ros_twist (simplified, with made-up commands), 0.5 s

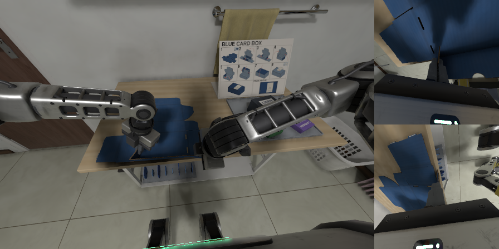R 326 -81 70, 34 10 -94, -94 -1 -34, 0. L 369 143 63, -3 31 -95, -56 -80 -24, 2. Base. Head -6 49. Camera 114 -8 474, 66 -6 -75, -10 -100 0

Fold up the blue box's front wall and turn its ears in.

right_twist: {linear: {x: 0.000, y: 0.000, z: 0.000}, angular: {x: 0.00, y: 0.00, z: 0.00}}
right_gripper: {position: 0.000}
left_twist: {linear: {x: -0.004, y: -0.007, z: 0.006}, angular: {x: 0.06, y: -0.01, z: -0.16}}
left_gripper: {position: 0.016}
cmd_vel: {linear: {x: 0.001, y: 0.000}, angular: {z: 0.001}}
head: {pan: 0.00, tilt: 0.00}
